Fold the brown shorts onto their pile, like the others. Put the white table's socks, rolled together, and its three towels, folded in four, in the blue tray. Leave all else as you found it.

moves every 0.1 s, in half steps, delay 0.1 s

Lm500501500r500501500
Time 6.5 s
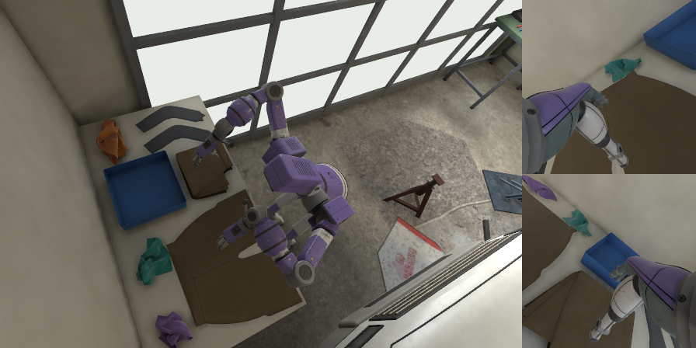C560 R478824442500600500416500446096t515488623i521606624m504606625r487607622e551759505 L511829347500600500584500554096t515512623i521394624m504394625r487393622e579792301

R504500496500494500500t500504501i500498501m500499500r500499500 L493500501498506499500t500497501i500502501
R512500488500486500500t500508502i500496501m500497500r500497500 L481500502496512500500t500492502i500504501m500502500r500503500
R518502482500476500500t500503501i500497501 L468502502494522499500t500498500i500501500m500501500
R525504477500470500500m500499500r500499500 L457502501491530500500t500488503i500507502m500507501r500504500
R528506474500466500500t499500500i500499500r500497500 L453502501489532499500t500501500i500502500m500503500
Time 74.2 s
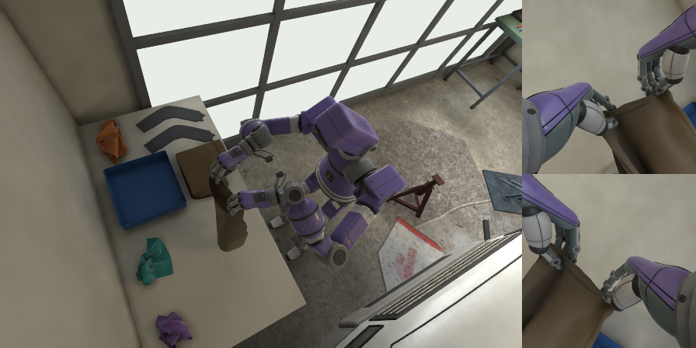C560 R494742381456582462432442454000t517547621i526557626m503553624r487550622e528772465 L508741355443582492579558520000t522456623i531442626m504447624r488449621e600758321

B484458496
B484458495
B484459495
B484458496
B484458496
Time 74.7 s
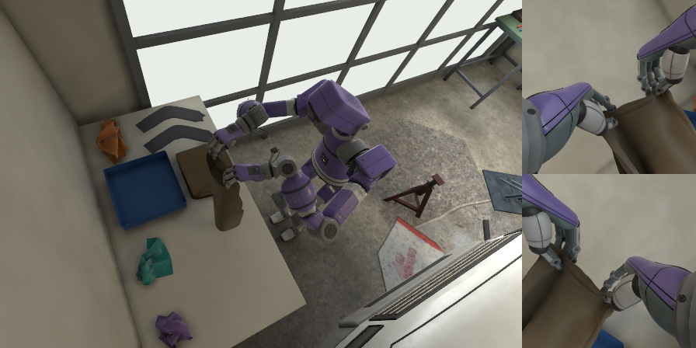C560 R490742404456582463432442455000t517547621i526557626m503553624r487550622e525772485 L504741378443582493580558519000t522456623i531442626m504447624r488449621e595758340

B484458496
B485459496
B485459496
B485460496
B485461496
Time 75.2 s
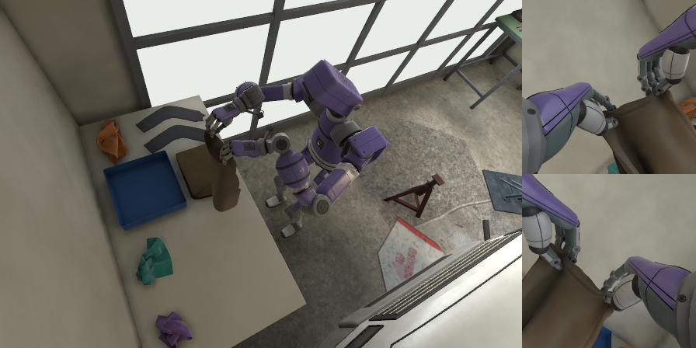C560 R487742429455582463431442456000t517547621i526557626m503553624r487550622e523772509 L500741403442582494580558518000t522456623i531442626m504447624r488449621e590758364

B485461496
B486463496
B486465496
B487467496
B487468497
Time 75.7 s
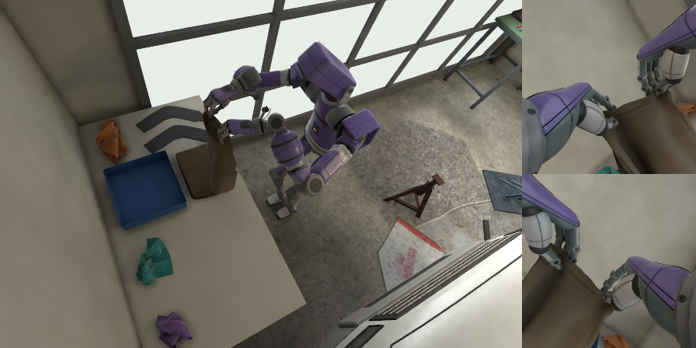C560 R483742453455582464430442457000t517547621i526557626m503553624r487550622e521772532 L496741426442582495580558516000t522456623i531442626m504447624r488449621e586758385

B488468497
B489469497
B490472497
B490474497
B490476497
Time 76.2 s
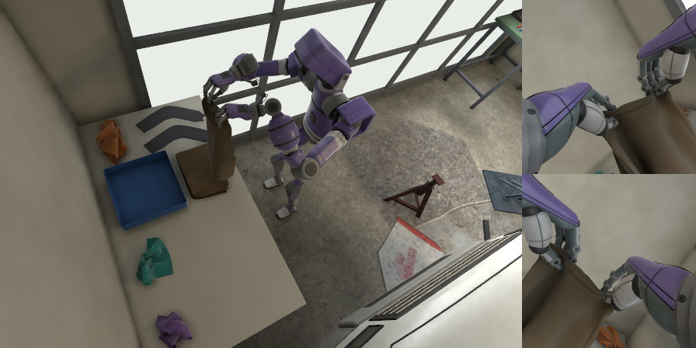C560 R481742472454581464430442458000t517547621i526557626m503553624r487550622e519772550 L493741445442582495580558515000t522456623i531442626m504447624r488449621e583758403

B491478498
B492480498
B493482498
B494484498
B495486499
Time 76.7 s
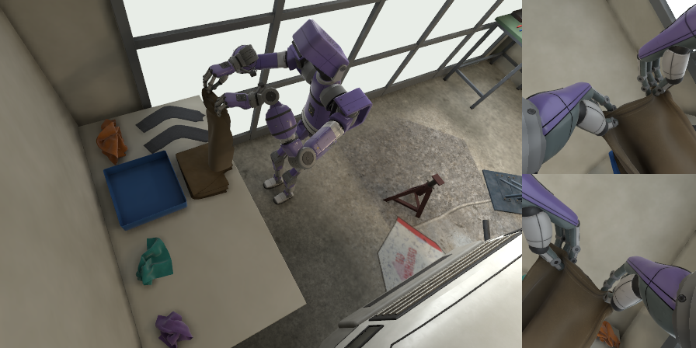C560 R480742485454581465429442459000t517547621i526557626m503553624r487550622e518772563 L492741458442582496580558515000t522456623i531442626m504447624r488449621e581758415

B496489499
B497491499
B498493499
B498496500
hold
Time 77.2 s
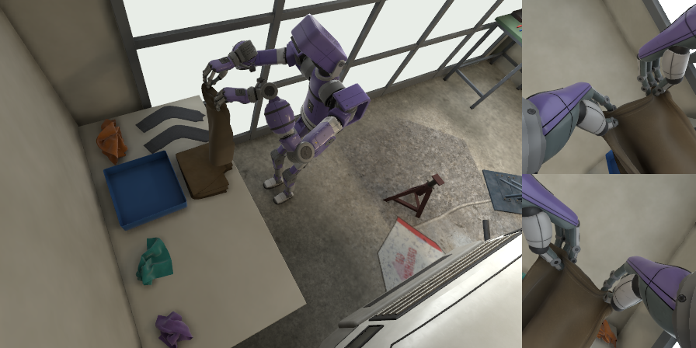C560 R479742491454582465429442459000t517547621i526557626m503553624r487550622e518772570 L491741464442582496580558514000t522456623i531442626m504447624r488449621e580758422

hold
hold
hold
hold
hold
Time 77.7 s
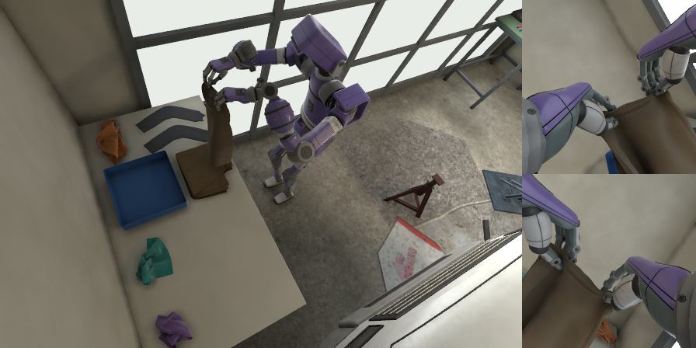C560 R479742491454582465429442459000t517547621i526557626m503553624r487550622e518772570 L491741464442582496580558514000t522456623i531442626m504447624r488449621e580758422

hold
hold
hold
L500500500
hold
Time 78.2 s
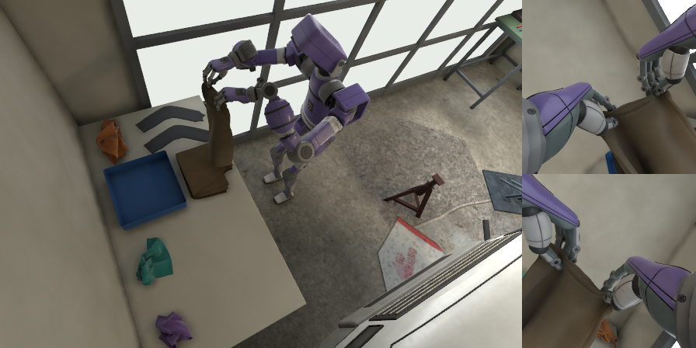C560 R479742491454582465429442459000t517547621i526557626m503553624r487550622e518772570 L491741464442582496580558514000t522456623i531442626m504447624r488449621e580758422

hold
hold
hold
hold
hold
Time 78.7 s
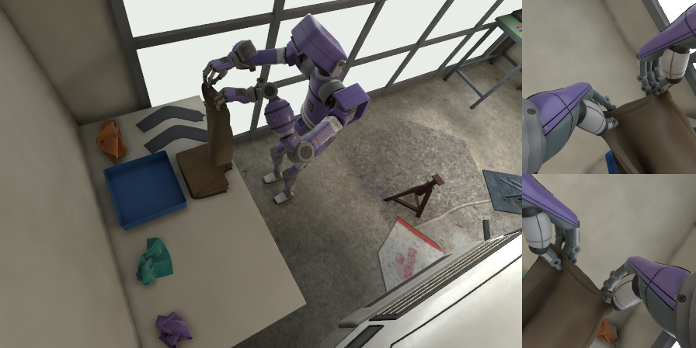C560 R479742491454582465429442459000t517547621i526557626m503553624r487550622e518772570 L491741464442582496580558514000t522456623i531442626m504447624r488449621e580758422

hold
hold
hold
hold
hold
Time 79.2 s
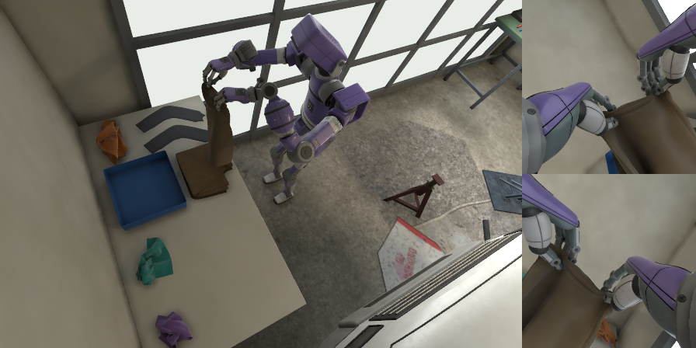C560 R479742491454582465429442459000t517547621i526557626m503553624r487550622e518772570 L491741464442582496580558514000t522456623i531442626m504447624r488449621e580758422

hold
hold
hold
hold
hold
